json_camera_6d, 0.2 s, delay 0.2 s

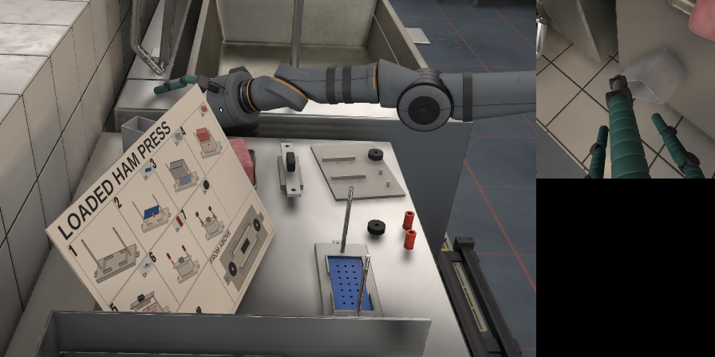R -204 -135 1288, -83 10 55, 33 88 34, 88. Base. Camera 706, 5 -84 -54
{"arm": {"position": [-0.204, -0.135, 1.288], "rotation": [0.451, -0.463, 0.763, 0.331, 0.881, 0.339], "gripper": 0.088}, "base": [0.000, 0.000, 0.000]}

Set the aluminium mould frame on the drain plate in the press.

{"arm": {"position": [-0.209, -0.118, 1.300], "rotation": [0.443, -0.466, 0.766, 0.332, 0.879, 0.343], "gripper": 0.088}, "base": [0.000, 0.000, 0.000]}
